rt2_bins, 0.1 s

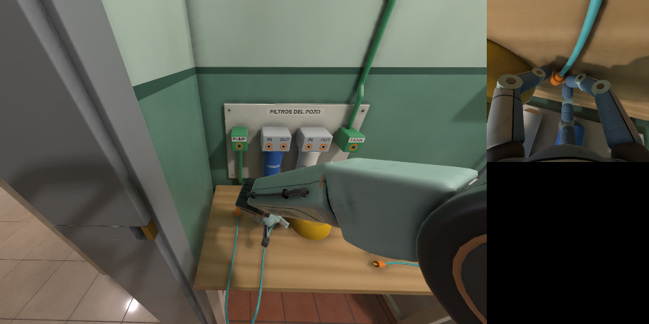R 490 120 16, 41 -31 -86, 60 80 0, 18, tips 0 -35 148, 5 2 144, -9 5 147. Base. Camera 111 213 523, 82 3 -57, 4 -100 0

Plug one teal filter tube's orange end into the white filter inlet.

0 128 128 128 128 128 128 215 128 123 128 128 128 128 128 128 128 128 128 128
